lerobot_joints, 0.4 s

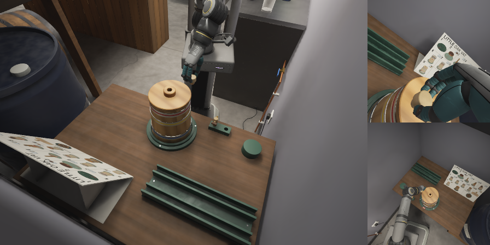R joints 31 14 42 96 136 -53 -115, 539 -10 1103, 0 0 -100, 81 -59 0, 21, tips 13 23 104, 20 57 105, 5 56 105. Torso joints 575. Base. Camera 1113 24 1557, -62 -7 -78, -13 99 2
{"j1.pos": 31.0, "j2.pos": 13.7, "j3.pos": 42.4, "j4.pos": 96.0, "j5.pos": 136.1, "j6.pos": -53.3, "j7.pos": -114.9, "grip.pos": 26, "thumb_x.pos": 13.2, "thumb_y.pos": 23.1, "thumb_z.pos": 103.9, "index_x.pos": 19.6, "index_y.pos": 56.5, "index_z.pos": 105.0, "middle_x.pos": 4.7, "middle_y.pos": 56.4, "middle_z.pos": 105.1, "t1.pos": 575.1, "forward.pos": 0.0, "left.pos": 0.0, "turn_left.pos": 0.0}

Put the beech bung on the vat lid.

{"j1.pos": 38.9, "j2.pos": 16.2, "j3.pos": 39.0, "j4.pos": 95.9, "j5.pos": 137.5, "j6.pos": -46.3, "j7.pos": -123.4, "grip.pos": 7, "thumb_x.pos": 14.0, "thumb_y.pos": 36.8, "thumb_z.pos": 99.5, "index_x.pos": 18.7, "index_y.pos": 49.0, "index_z.pos": 103.1, "middle_x.pos": 4.6, "middle_y.pos": 49.2, "middle_z.pos": 102.8, "t1.pos": 575.1, "forward.pos": 0.0, "left.pos": -0.1, "turn_left.pos": 0.0}
